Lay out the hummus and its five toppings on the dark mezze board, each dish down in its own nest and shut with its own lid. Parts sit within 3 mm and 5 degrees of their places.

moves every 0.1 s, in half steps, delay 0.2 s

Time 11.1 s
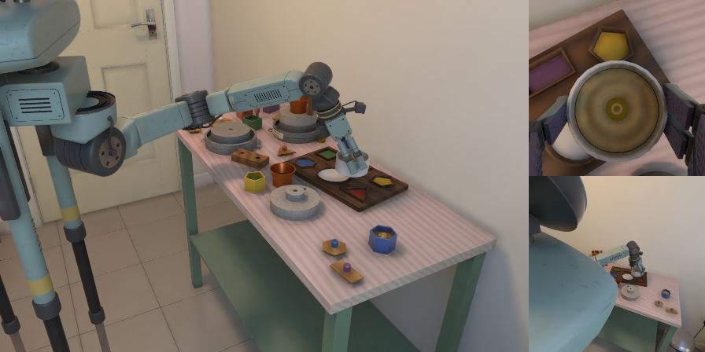C529 R561639526545589505511500401088e453614553

R482526523
R493518506
hold
hold
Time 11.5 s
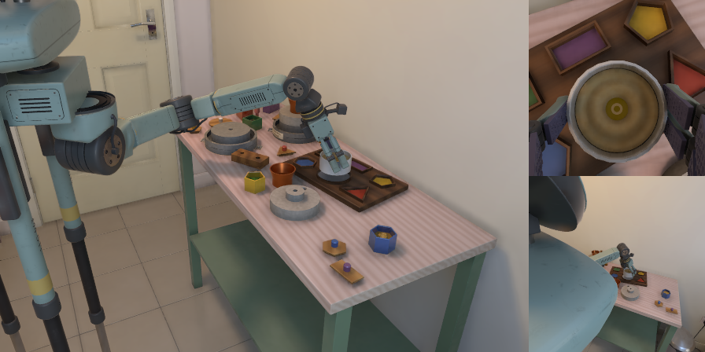C529 R553644537545589505512500401088e443619557

hold
R500496500
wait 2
R500496500
hold
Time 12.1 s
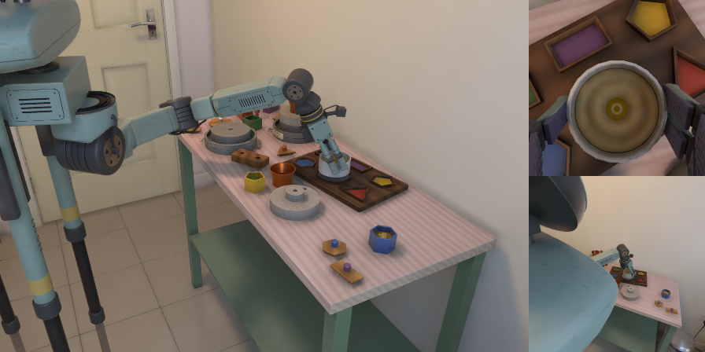C529 R553645537545589505512500401088e442620557

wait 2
R501506503
R502514505
R500518504
R499516502
R498514499
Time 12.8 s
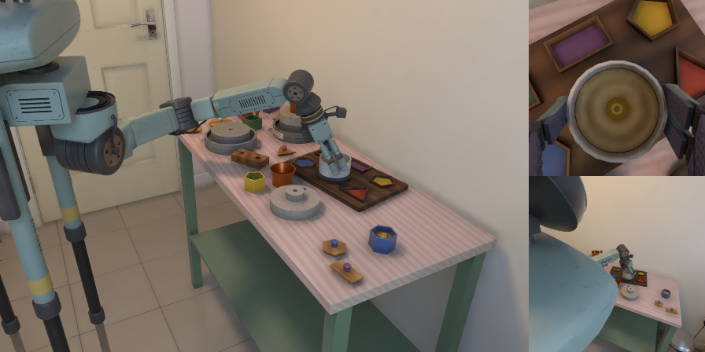C529 R553647537545589505512500401088e442620557

R498512499
hold
hold
hold
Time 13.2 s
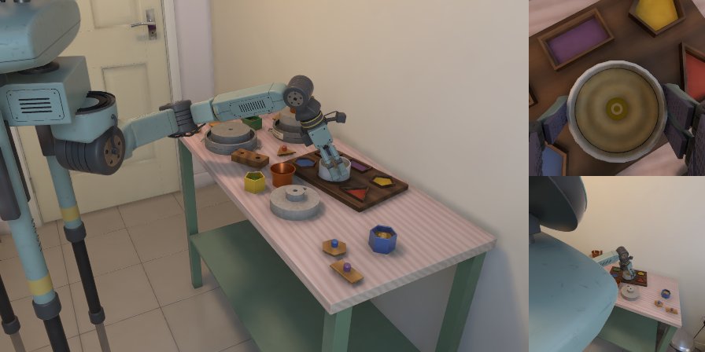C529 R553650538545589505512500401088e442622557

R500500500500500500514
hold
hold
hold
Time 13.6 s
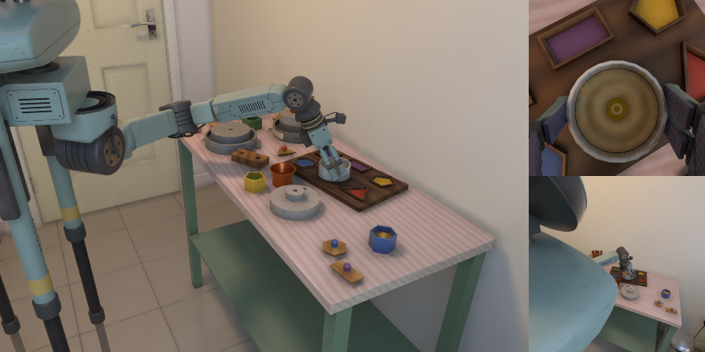C529 R553651538545589506512500401090e442622557

hold
hold
R500492500
R500480500
R500458500
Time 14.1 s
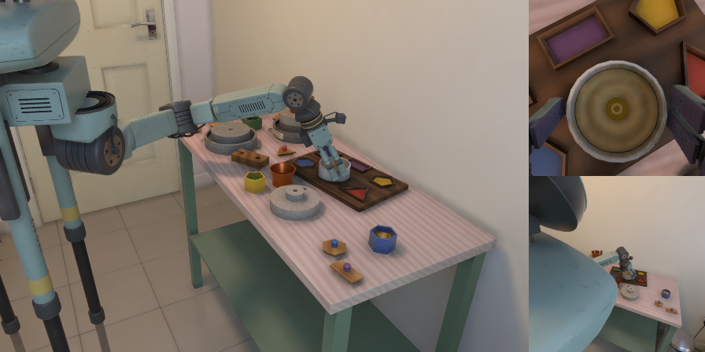C529 R553651538545589506512500401102e442622557

R501434498
R506430474500504500470
R514450435500508500500
R521474405499512502500
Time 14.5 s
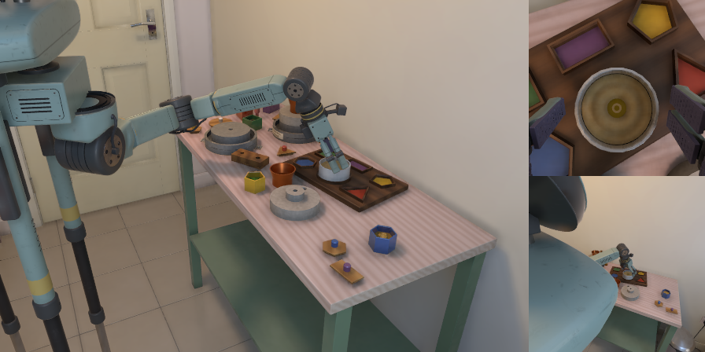C529 R553642538545589506512500401102e443618557

R524490393499516502500
R525496392500518500500e554496471
R525498392500518500500e558498467
R525500392500518500500
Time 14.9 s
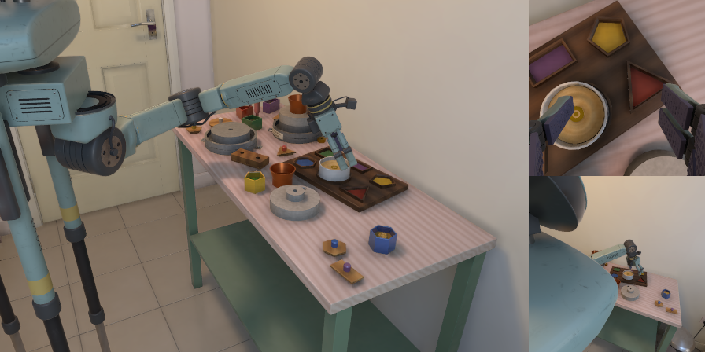C529 R557635521545589502505500400083e452612553

R524500393500518500500
R523500395500518500500
R524500393500518500500
R524504393500518500500
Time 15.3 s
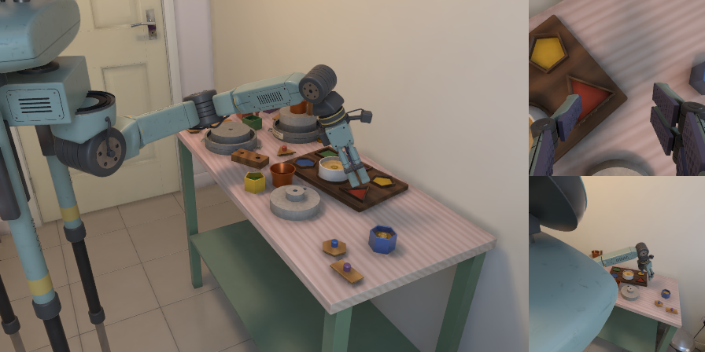C529 R562635499545589496492500400072e463612546

R523506395499518502500
R522514399499518502500
R519524411500514500500
R517532429498510499500
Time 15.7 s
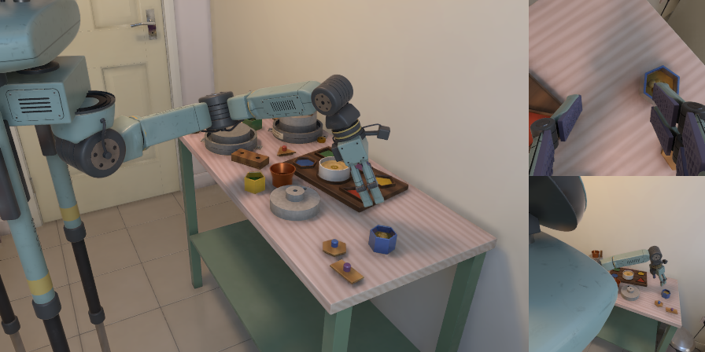C529 R567635476543590491479500402072e475609536

R510532459e518522477
R503522486501502498500
hold
hold
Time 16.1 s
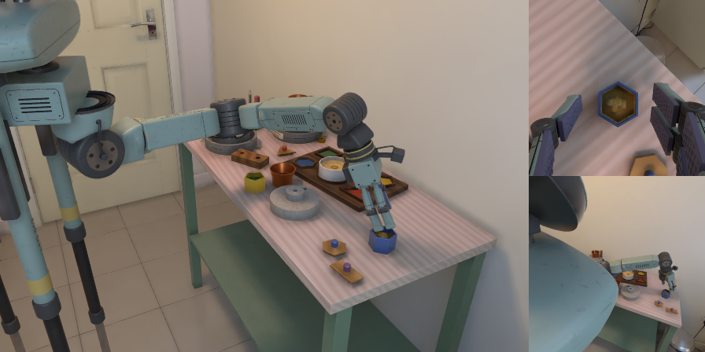C529 R570641462542590487472500404072e481611529

hold
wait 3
R500502500
hold
hold
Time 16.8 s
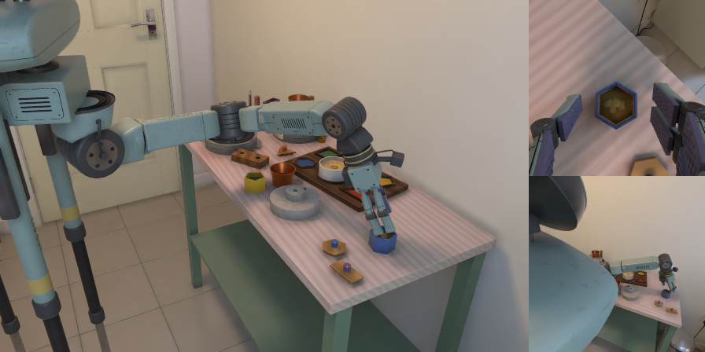C529 R570642461542590488471500404072e481612529

hold
R500510500
R500524500499502502500
R502540501
R502548501498500499492
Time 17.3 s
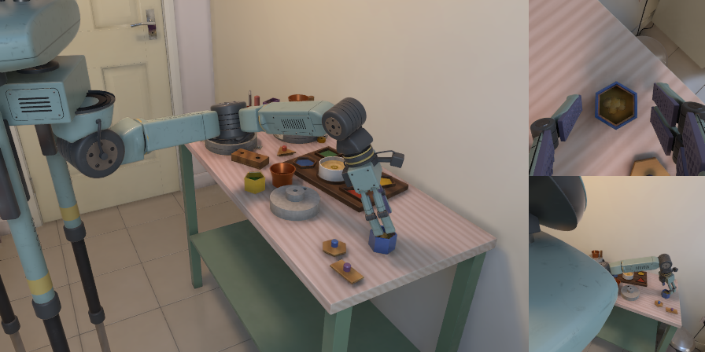C529 R570643461542590488471501404072e481613529

R500542500
R499528502500500500500
R499512502
R500504500
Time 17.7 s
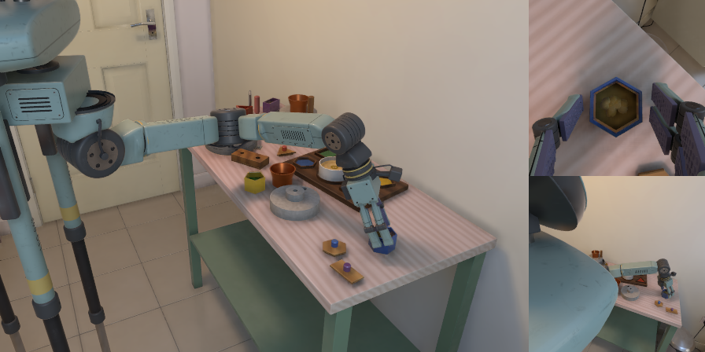C529 R570651461542590487471500404070e480618529

hold
R500500500500500500481
hold
hold
hold
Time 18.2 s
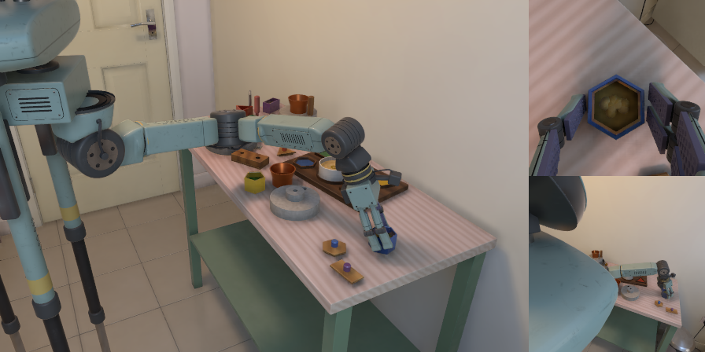C529 R570654461542590487470500404064e480618529

hold
hold
hold
hold
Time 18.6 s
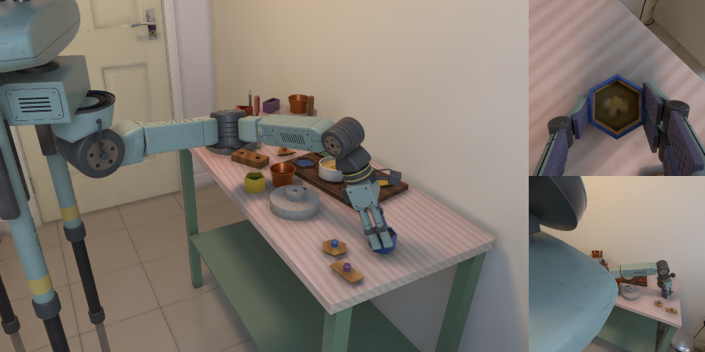C529 R570654461542590487470500404052e480618529

R500500500500500500490
hold
hold
hold
